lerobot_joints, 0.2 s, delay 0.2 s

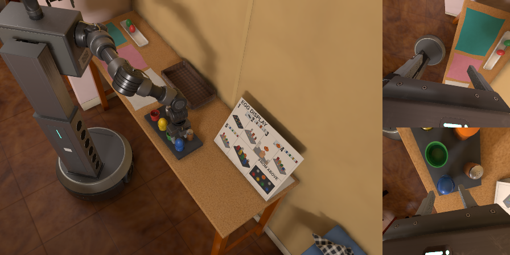R joints 76 143 -122 89 -50 11 -7, -163 -698 108, 0 -1 -100, 70 -72 0, 58. L joints 136 13 -118 126 -51 28 -114, 400 105 350, 0 0 -100, 72 -70 0, 110. Torso joints 816. Camera -1042 -934 1486, 57 11 -82, 21 -98 1
{"right_j1.pos": 76.2, "right_j2.pos": 142.8, "right_j3.pos": -121.8, "right_j4.pos": 89.4, "right_j5.pos": -49.6, "right_j6.pos": 11.2, "right_j7.pos": -6.7, "right_grip.pos": 52, "left_j1.pos": 136.3, "left_j2.pos": 13.3, "left_j3.pos": -118.3, "left_j4.pos": 125.6, "left_j5.pos": -51.1, "left_j6.pos": 27.6, "left_j7.pos": -113.6, "left_grip.pos": 100, "t1.pos": 816.0}

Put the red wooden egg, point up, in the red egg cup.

{"right_j1.pos": 70.2, "right_j2.pos": 141.2, "right_j3.pos": -115.8, "right_j4.pos": 102.9, "right_j5.pos": -49.3, "right_j6.pos": 7.0, "right_j7.pos": 6.4, "right_grip.pos": 52, "left_j1.pos": 136.2, "left_j2.pos": 13.2, "left_j3.pos": -118.4, "left_j4.pos": 125.6, "left_j5.pos": -51.0, "left_j6.pos": 27.5, "left_j7.pos": -113.5, "left_grip.pos": 100, "t1.pos": 816.6}
